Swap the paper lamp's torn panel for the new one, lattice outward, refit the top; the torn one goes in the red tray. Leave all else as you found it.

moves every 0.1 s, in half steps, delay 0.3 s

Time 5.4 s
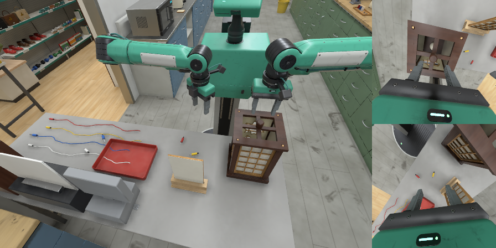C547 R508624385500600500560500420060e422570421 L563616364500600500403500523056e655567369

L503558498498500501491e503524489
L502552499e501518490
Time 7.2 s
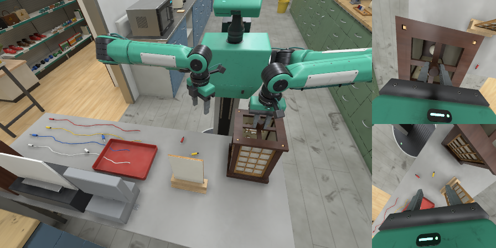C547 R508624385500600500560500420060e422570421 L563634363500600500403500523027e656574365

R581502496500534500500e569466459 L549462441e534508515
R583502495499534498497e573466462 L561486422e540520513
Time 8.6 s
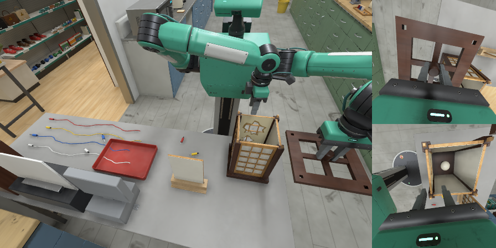C547 R563627381499600500484500401040e473551401 L597623317500600500403499523027e672582371

hold
hold
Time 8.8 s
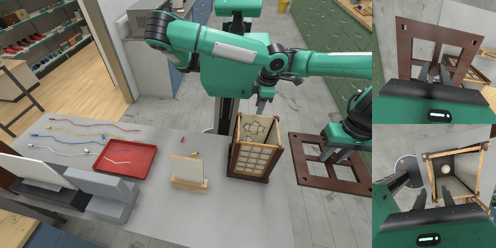C547 R568627381499600500476500403040e478551401 L598622316500600500403500523027e672582371

hold
R499498503
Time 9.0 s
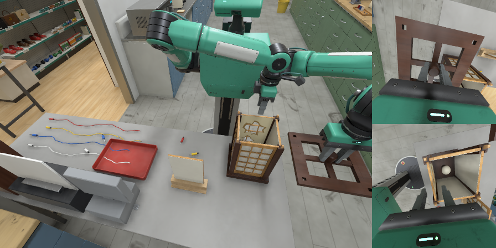C547 R569627381500600500475500403040e479551401 L598623316500600500403500523027e672582371

L498496504
hold
hold
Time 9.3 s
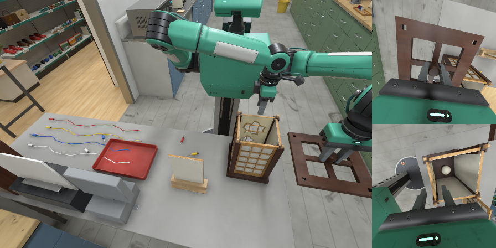C547 R568627381500600500475500403040e479550401 L598623316500600500403500523027e672582371

R497516506500500500495
R497534511500500500490 L498496504
R498548513
R499552510500500500496e511514487
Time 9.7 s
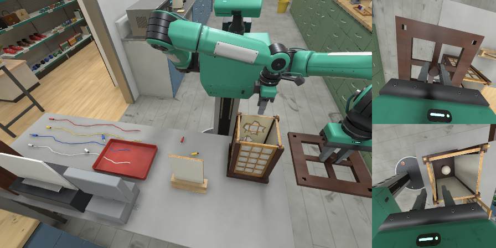C547 R568627381500600500476500403040e479550401 L598623316500600500403500523027e672582371

R500546507
R499536505
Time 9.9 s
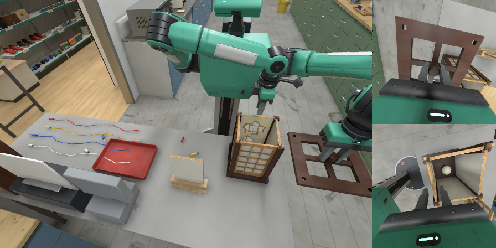C547 R568630382500600500475500403030e479552400 L598622316500600500403500523027e672582371

R498520504
hold
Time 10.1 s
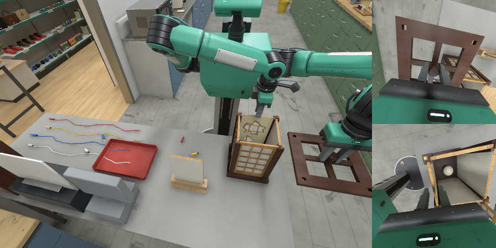C547 R568636383500600500475500403026e480553398 L598622316500600500403500523027e672582371

hold
R499496503500500500474
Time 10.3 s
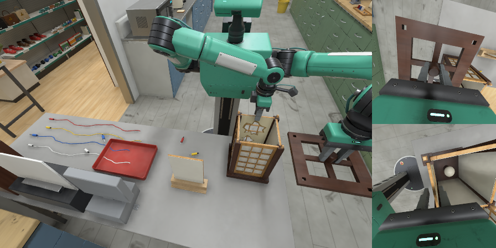C547 R568640383500600500476500403026e481554397 L598622316500600500403500523027e672582371

hold
hold
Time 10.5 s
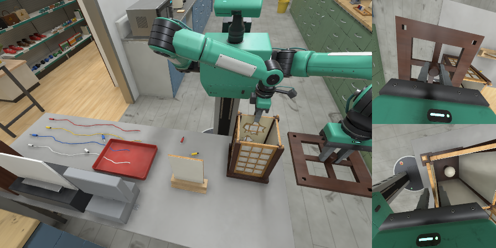C547 R568641383500600500476500403026e481554397 L598622316500600500403500523027e672582371

hold
hold
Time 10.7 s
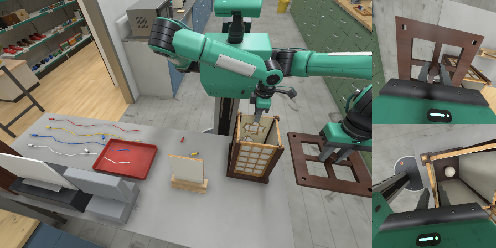C547 R568641383500600500476500403024e481554397 L598622316500600500403500523027e672582371

hold
hold
